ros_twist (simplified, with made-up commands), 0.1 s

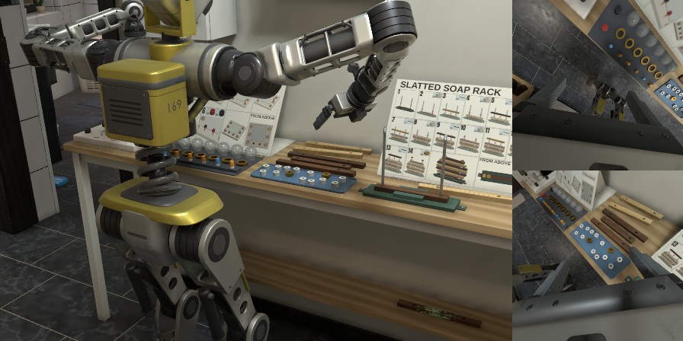R 398 -248 214, 37 64 -67, 86 -50 0, 110. L 320 381 285, 0 0 -100, 48 -88 0, 110. Base. Camera -999 -896 670, 78 51 -36, 53 -84 -4

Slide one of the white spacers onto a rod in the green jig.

right_twist: {linear: {x: 0.000, y: 0.000, z: 0.000}, angular: {x: 0.00, y: 0.00, z: 0.00}}
right_gripper: {position: 0.110}
left_twist: {linear: {x: 0.000, y: 0.000, z: 0.000}, angular: {x: 0.00, y: 0.00, z: 0.00}}
left_gripper: {position: 0.110}
cmd_vel: {linear: {x: 0.114, y: 0.003}, angular: {z: 0.17}}
